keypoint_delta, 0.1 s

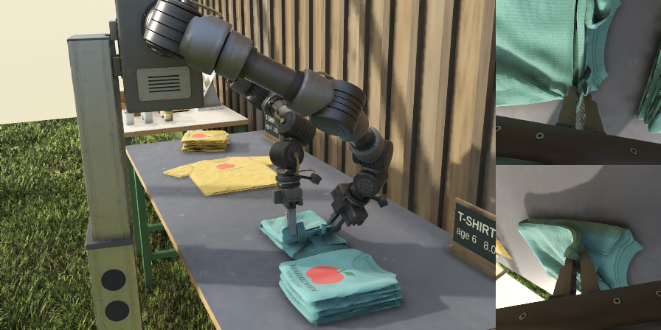R 219 612 1408, -39 79 47, 29 59 -76, 8. L 101 609 1373, 4 98 -21, 16 -21 -96, 8. Base. Camera 673, -1 29 96, 100 3 0

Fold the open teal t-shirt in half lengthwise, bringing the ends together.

R509517478496492508498499502 L504513476508500505502500513 B500500500
